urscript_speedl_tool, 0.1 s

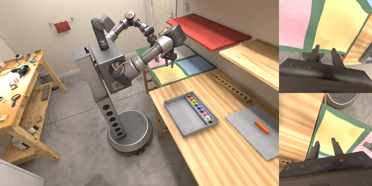R 148 711 1017, 0 100 0, -79 0 61, 40. L 55 756 1188, 14 94 -30, 35 -33 -88, 40. Base. Camera 860, -11 70 71, 99 16 0

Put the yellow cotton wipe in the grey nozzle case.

speedl(in_tool([-0.010, -0.008, 0.029, 0.00, 0.00, 0.66]), a=5) # right
rq_move(163) # right
speedl(in_tool([0.020, 0.006, 0.020, 0.13, 0.05, -0.48]), a=5) # left
rq_move(162) # left
set_base([0.000, 0.000, 0.00])
